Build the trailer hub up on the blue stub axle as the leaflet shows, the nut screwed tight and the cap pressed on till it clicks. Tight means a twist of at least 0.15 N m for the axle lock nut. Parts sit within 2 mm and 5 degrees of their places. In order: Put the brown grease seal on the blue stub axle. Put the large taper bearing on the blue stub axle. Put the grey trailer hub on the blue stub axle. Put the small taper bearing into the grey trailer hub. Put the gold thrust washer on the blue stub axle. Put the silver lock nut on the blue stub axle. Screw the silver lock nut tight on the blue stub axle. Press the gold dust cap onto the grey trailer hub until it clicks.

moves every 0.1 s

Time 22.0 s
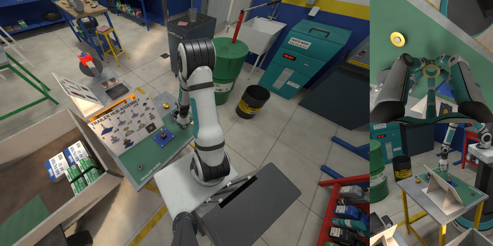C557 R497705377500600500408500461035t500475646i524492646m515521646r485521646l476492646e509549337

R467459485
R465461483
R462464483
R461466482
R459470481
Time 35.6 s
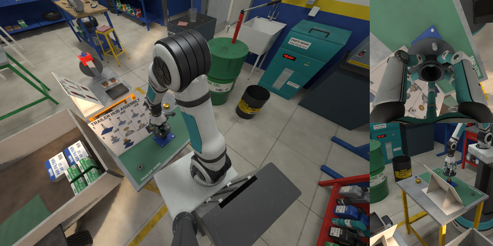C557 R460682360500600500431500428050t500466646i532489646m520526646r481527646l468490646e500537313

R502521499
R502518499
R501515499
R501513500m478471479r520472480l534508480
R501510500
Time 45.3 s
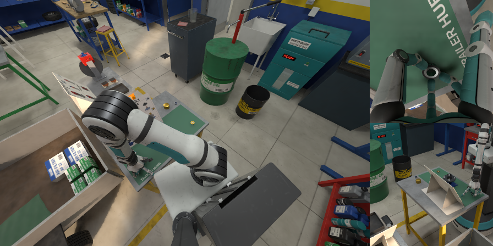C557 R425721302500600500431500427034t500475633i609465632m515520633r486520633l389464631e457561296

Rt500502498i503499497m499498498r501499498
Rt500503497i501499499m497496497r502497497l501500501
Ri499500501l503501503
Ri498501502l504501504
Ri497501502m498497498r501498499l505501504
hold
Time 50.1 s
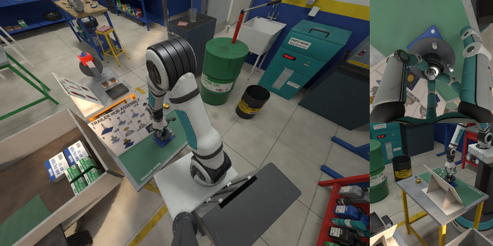C557 R460694360500600500431500427032t500476633i590471645m514520633r486520633l402468641e493544321

hold
R502499500
hold
Rt500504498m498496498r502498499l499500499
Rt500501499m499499499r501499499
Rt500499500m501500500r499500500l499500500
Rm501501500r499501500
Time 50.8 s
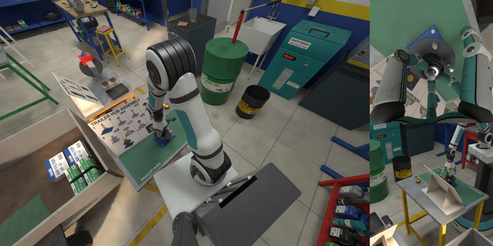C557 R460694361500600500431500427032t500476633i590471645m514520633r486520633l404469643e493544321

Rt500498500
Rt500497500i505498497m501502500r499502500l495498497
R501500499t500495500i513496493m503504500r497504500l491497493
Ri513496492l489496491
Ri513496491
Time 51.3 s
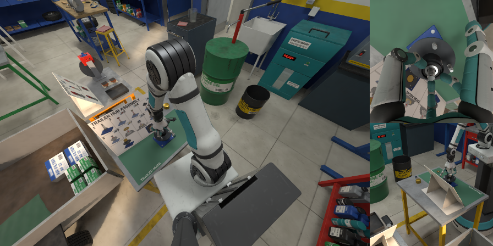C557 R460695360500600500431500427039t500472633i598468641m516522633r484522633l398467639e493544321

Ri512496491l493498494
hold
Ri506498495
hold
Ri501500499
Ri502500498
R501497500
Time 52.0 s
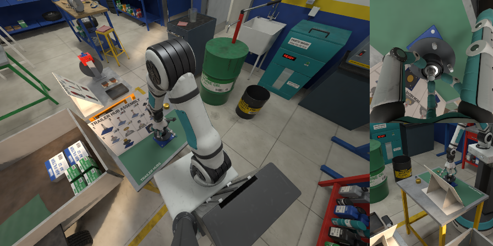C557 R460695360500600500431500427044t500470633i611464631m518524633r483524633l394466635e493544321

R501488500i503499497
R503478501
R514473506
R526474514
R537486521
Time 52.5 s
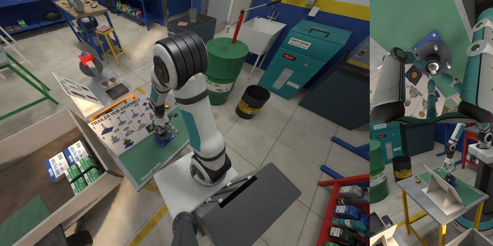C557 R465685364500600500431500427044t500470633i612464630m518524633r483524633l394466635e500538317

R544501525
R546511527
R545516527
R545520525
R544522525
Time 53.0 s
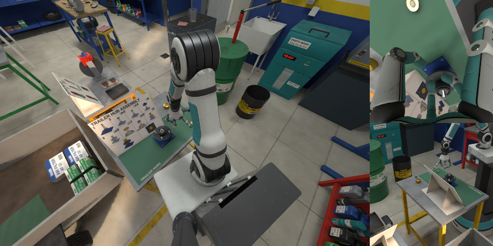C557 R485689376499600499431499427044t500470633i612464630m518524633r483524633l394466635e508541326

R543523525
R542525524
R541528523
R539530522
R534531519
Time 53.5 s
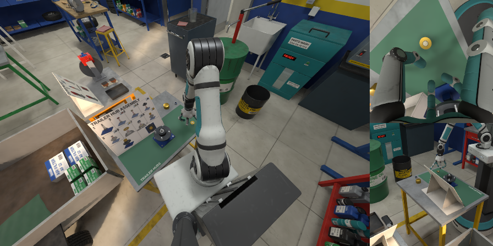C557 R509704390499600499431499427044t500470633i612464630m518524633r483524633l394466635e517552342

R527529515
R517524509
R509517505
R503509501
R501504500
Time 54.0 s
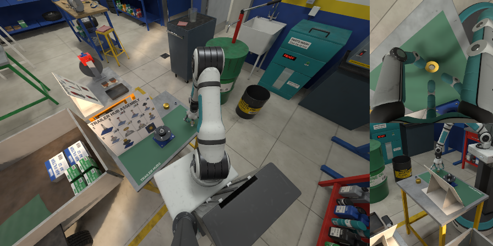C557 R517716395500600499431499427044t500470633i612464630m518524633r483524633l394466635e521561351

R500501499
hold
R500500499
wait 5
R500499499
hold
hold
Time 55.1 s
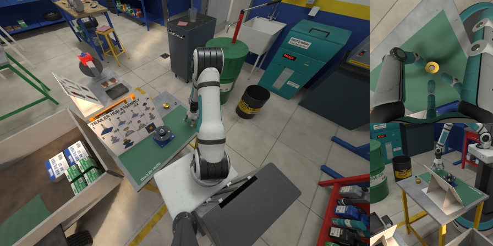C557 R517716395500600500431500427044t500470633i612464630m518524633r483524633l394466635e521561351

R499505497
R499510496
R499511497
R500508499
hold
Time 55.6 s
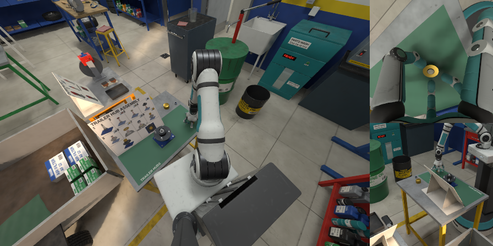C557 R517721394500600500431500427044t500470633i612464630m518524633r483524633l394466635e520564353

R501501499
hold
Rt500505500i501500499m498497500r502497500l493498494
Rt500506500m495494500r504494500
Rt500506500r506492500
Rt500505500m497495500r503496500
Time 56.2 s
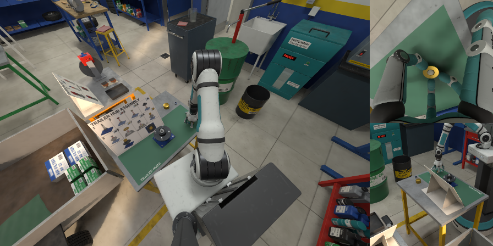C557 R517721394500600500431500427031t500476633i611464631m514519633r487519633l388464630e520565354

Rt500505500m497495500r503496500
Rt500500499m499499499r501499499
Rt500501498i501499499m499498498r502497498l501500501
Rt500502497i498500502m498498497r502496497l504501503
Rt500503498i496501503m498498498l506502505
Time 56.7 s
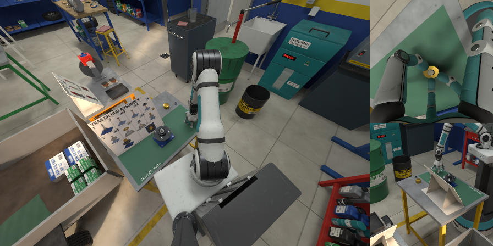C557 R517721394500600500431500427028t500477632i610464632m512517632r487518633l390464632e520565354

Ri495502504r502496498l506502505
Rt500504499i494502505m498497499l506502505
Rt500504498i494502505l506502505
Ri494502505r503496497l506502505
R500499499l506502504
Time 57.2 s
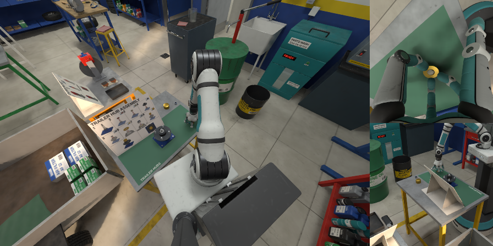C557 R517721394500600500431500427027t500477632i601467639m512517633r487518633l398467639e520565354

R500497500
R500492499
R500486499l503501502
R496478497r502495497l504501503
R489471493
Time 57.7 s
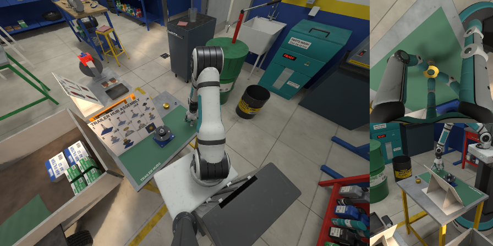C557 R515714393500600500431500427027t500477632i600468640m512517633r487517633l404469642e520560350

R480466487l501500501
R471464482l497499498
R464465478
R460468476
R458471475
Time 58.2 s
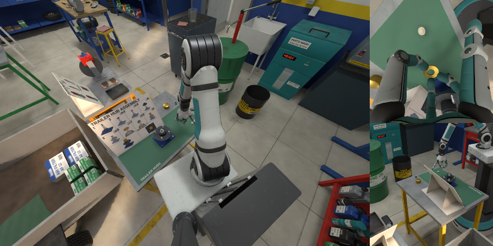C557 R500698384500600500431500427027t500477632i600468640m512517633r487517633l404469642e512546335

R457474474
R457477473
R456479473
R455481473
R455485473
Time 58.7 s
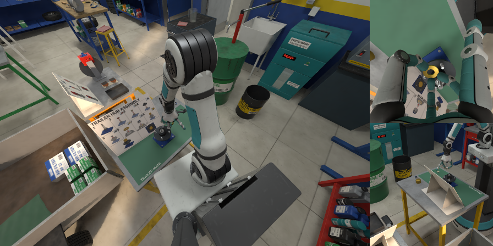C557 R474685369501600501431501428027t500477632i600468640m512517633r487517633l404469642e505539320

R458490474
R463497477
R473503484
R485509491
R494510496
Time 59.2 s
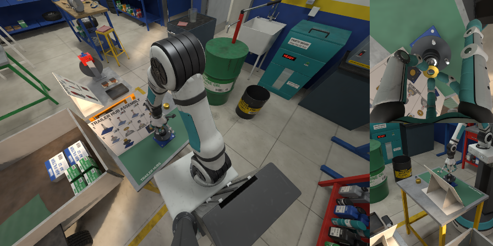C557 R460686360501600500431500427027t500477632i600468640m512517633r487517633l404469642e498539316

R499506499
R501502499
hold
hold
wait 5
R502499501
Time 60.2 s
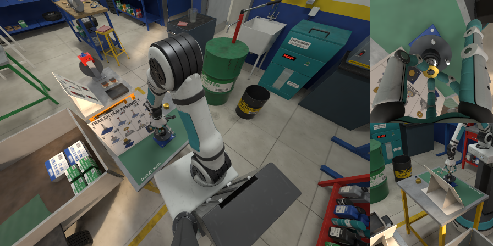C557 R459687360500600500431500428027t500477632i600468640m512517633r487517633l404469642e496540317

Rm500497498l497499498
hold
hold
R502501499
R502504499
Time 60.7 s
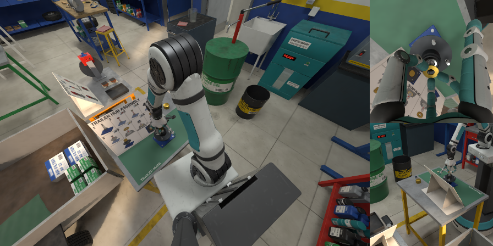C557 R460688360500600500431500427027t500477632i600468640m513517633r487517633l402468641e496540317

R502507499
R501509500
R501510500
R502510500
R502508500
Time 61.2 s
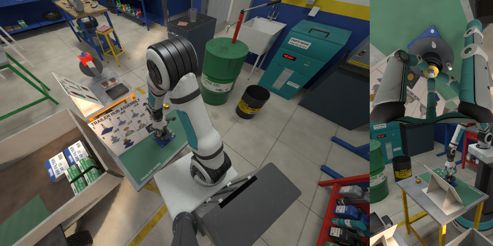C557 R460693360500600500431500427027t500477632i600468640m513516633r487517633l402468641e494543320

R501506500
hold
hold
R502499499m498499499
hold
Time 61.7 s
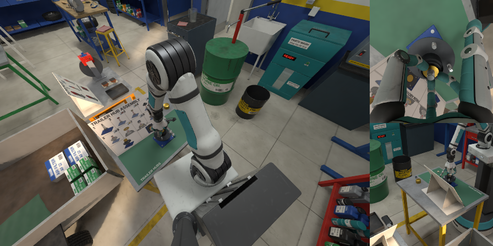C557 R460695360500600500431500427027t500477632i600468640m513517633r487517633l402468641e493544321

Rt500503498m499499499r502496497
Rt500501500m500499500r501499499l499500500
Rt500499500m501500500r500501500
hold
Rt500498500m501501500r499501500
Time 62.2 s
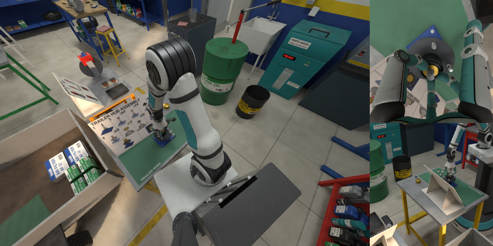C557 R460695360500600500431500427028t500476632i600468640m513517633r487518633l402468641e493544321

Rt500497500i504499497m502504500r498503500l496499497
R501499500t500494500i506498495m504507500r496506500l491497493
Rt500496500i505498496l490497492
Ri510497492l490497492
Rl493498494
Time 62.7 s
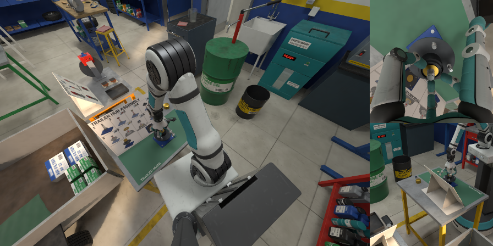C557 R460695360500600500431500427041t500471633i605466636m517523633r483523633l391465632e493544321

R501498500i506498495
R501492500i504499496
R501486499i503499497
R502484499l499499499
R502486500
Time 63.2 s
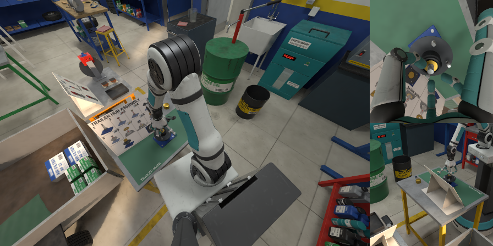C557 R460689360500600500431500427042t500471633i612464630m517524633r483524633l388463629e495541318

R502490500
R501494500
Ri501500499
hold
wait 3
Rt500498502i499500501m501502502r499502502l501501501
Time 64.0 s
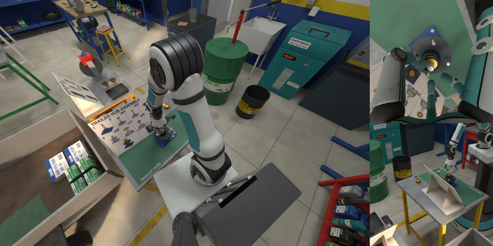C557 R460687360500600500431500427042t500471633i613464629m517524633r483524633l387463629e497540317

Rt500485511i492502507m509512511r491512511l507503507
Rt500466515i483505512m522530516r478530516l517506512
Rt500450512i476508515m531542512r469542512l523508515
Rt500458504i479507512m527538503r473538503l521507512
Rt500471499
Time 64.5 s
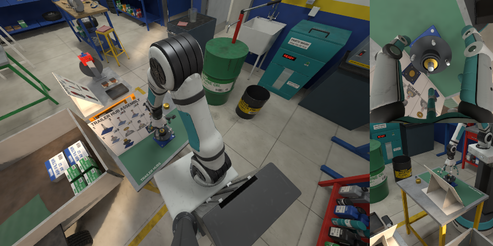C557 R460687360500600500431500427148t500419648i589471645m549567648r451567649l411471645e497540317

hold
Rt500494499
hold
R501494500t500506500i496501500m498497500r502497500l504501500
R502485501t500510500i493502500m496494500r504494500l507502500
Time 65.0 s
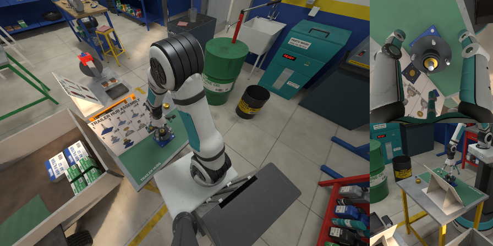C557 R460686360500600500431500428158t500414647i583473647m551571647r449571647l417473647e497540316

R504479510500501500500t500511500i491503500m494492500r505492500l509503500
R507479524t500509500i490503500m494491500r506492500l510503500
R509485537t500507500i490503500m494491500r506492500l510503500
R511493545500501500500t500505500i490503500m494491500r506491500l510503500
R511500547t500504500i490504500m493491500r506491500l510503500
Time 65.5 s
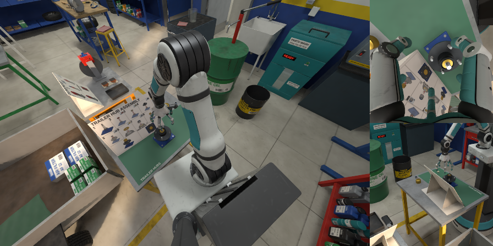C557 R463679375500600500430500428130t500426647i570477647m543559647r457559647l430477647e501539319

R512504547t500505500i489504500m493491500r506491500l511503500
R512506547t500506500i489504500m493491500r506491500l511503500
R512508547t500507499i489503500m493491500r506491500l511503500
R511510547501501500500t500508499i489503500m493490500r507491500l510504500
R511512546t500509500i489503500m493490500r507491500l511504500
